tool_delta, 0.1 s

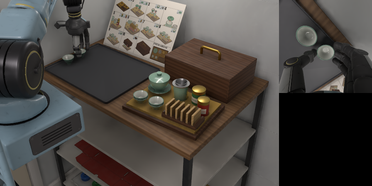R -318 792 1577, 1 100 4, 1 -4 100, 53, tips 0 -38 176, 30 34 178, 0 38 178, -30 36 178. Base. Camera 838, -2 56 83, 100 3 0

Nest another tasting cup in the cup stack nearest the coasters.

R496496468500500501485t500503499i500499500m500495499r500499500
